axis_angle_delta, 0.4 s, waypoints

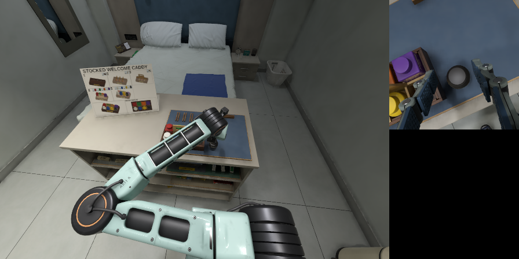R 436 98 906, 50 -10 -86, -20 -98 0, 59. Base. Camera -4 144 1462, 64 8 -76, 12 -99 0

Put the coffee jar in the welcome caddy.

position: 0.0 0.1 -0.8; rotation: -0.97 -0.11 -0.21 0.1; gripper: 4.9
base: 0.0 0.0 0.0
